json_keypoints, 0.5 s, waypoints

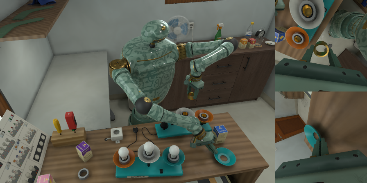R 663 67 27, 63 37 -68, -59 -35 -73, 3. L 360 133 203, -1 0 -100, -100 -1 1, 47. Base. Camera 1027 -581 949, -71 35 -61, 47 88 -3
{"right": {"points": [587.4, 23.4, 109.4, 669.9, 71.3, 35.7, 656.1, 63.2, 18.7]}, "left": {"points": [361.2, 132.9, 322.8, 326.6, 132.7, 203.1, 393.4, 133.1, 202.5]}, "base": [0.0, 0.0, 0.000]}

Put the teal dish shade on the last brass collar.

{"right": {"points": [587.4, -45.5, 170.7, 670.1, 2.6, 97.3, 656.2, -5.6, 80.0]}, "left": {"points": [370.5, 7.8, 321.1, 339.2, 14.2, 201.3, 399.9, 1.7, 200.8]}}
